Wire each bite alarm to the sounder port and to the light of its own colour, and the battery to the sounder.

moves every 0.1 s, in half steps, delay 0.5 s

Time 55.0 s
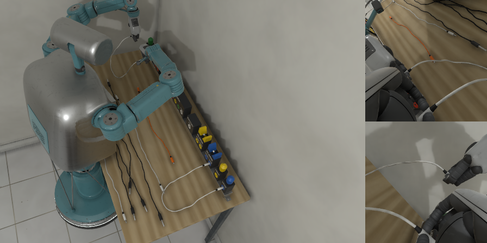C554 R486788563503597524460479590000t518536606i519555608m507545562e519730465 L468773590493592538462462584000t518464606i519445608m507455563e401741582

R521556509 L521558509
R516538507 L514536505
R508518504i501494496 L508516504500500500500t500496498
hold
hold
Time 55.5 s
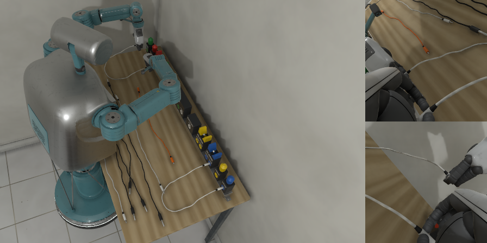C554 R492808566502597524459479589000t518536606i519555608m507545562e518745466 L474793593493593537466463586000t518464606i519445608m507455563e405748581

hold
hold
hold
R498500500
hold
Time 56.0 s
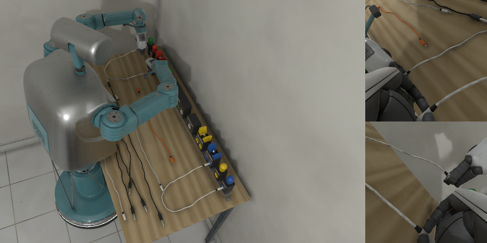C554 R495815567503597524458479588000t518536606i519555608m507545563e516752467 L477800594493593537467463587000t518464606i519445607m507455563e409752579

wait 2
R506498504500496498500e496518500
R512500505500490498500
R512504505
R510502505t500504499
R510498503
R510496503
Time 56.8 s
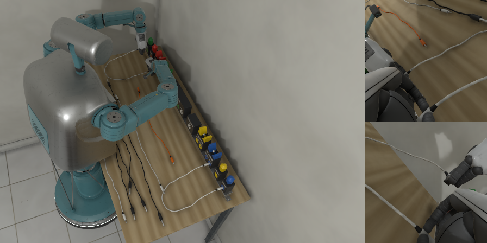C554 R494815567503597524458479588000t518536606i519555608m507545563e516752467 L477800594493593537467463587000t518464606i519445607m507455563e409752579

R510494501
R508492502
Rt500506498i502493495
Rt500507497i502492495
Rt500509496i502491494
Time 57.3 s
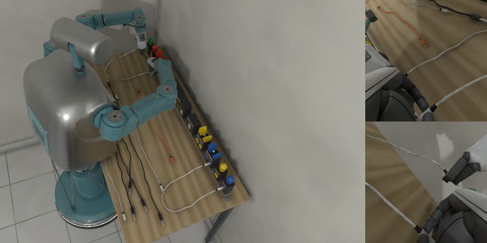C554 R497815568502597524454479587000t518535607i519555608m507545563e515757467 L477800594493593537467463587000t518464606i519445607m507455563e409752579

Rt500510495i501490493
Rt500511494i501489492
Rt500512494i501488491
hold
hold
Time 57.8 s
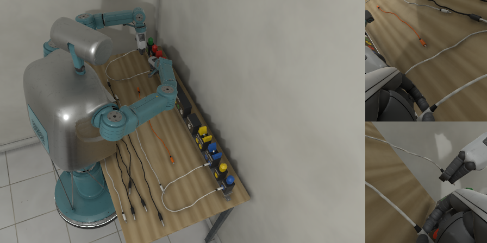C554 R498814568502597524454479587000t519535607i520554608m507545563e515756467 L477800594493593537467463587000t518464606i519445607m507455563e409752579

R508498502503502490500e506504494
R510498503509504483500t501518489i504483486e510502491
R514498503507504486500t502523485i505479482e508498492 L500500500
R518496501506502492500
R522496501t501524484i505478481
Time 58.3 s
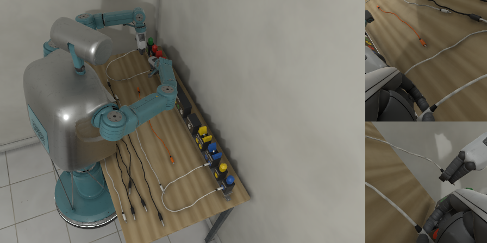C554 R498814568502597524454479587000t519536607i519554607m507545563e515756467 L477800594493593537467463587000t518464606i519445607m507455563e409752579

R524498501
R528498502
R526498502
R526496502
Rt501523482i505477482
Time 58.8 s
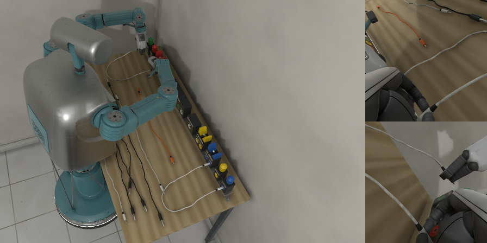C554 R500813569511595528454480586000t520536607i519555608m507545563e516757466 L477799594493593537467463587000t518464606i519445607m507455563e408752579

hold
hold
hold
R526496500
R528496500 Lt500497499
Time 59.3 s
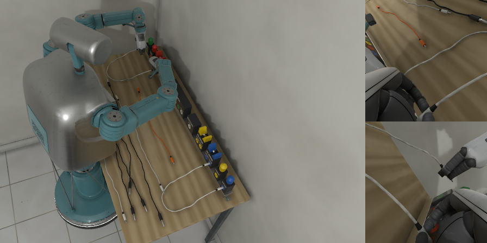C554 R501813569511595529453479586000t521537607i519555608m507545563e516758466 L476799594493593537467463587000t518464606i519445607m507455563e408752579

R530496502
hold
hold
R510498499
R496498498
R494498496
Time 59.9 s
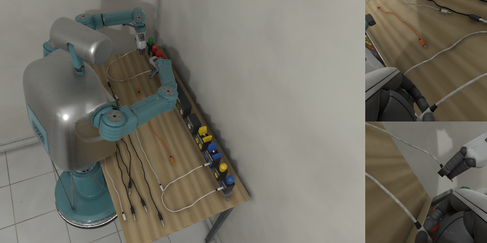C554 R502813570511595529453479586000t522538606i519555609m507545563e516758466 L476799594493593537467463587000t518465606i519445607m507455563e408752579

hold
R498498498
hold
Rt500518488i504481487
Rt500506496i501493496
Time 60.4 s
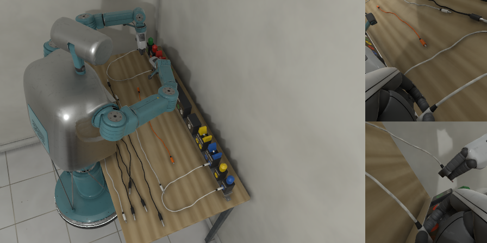C554 R502814569512595529454479586000t522538606i519555609m507545563e516757466 L477800594493593537467463587000t518465606i519445607m507455563e409752579

Rt500499500i500501500
Rt500499500
Rt500499500i500502500
Rt500498499i500502499
Rt500495500i499506499m500499502
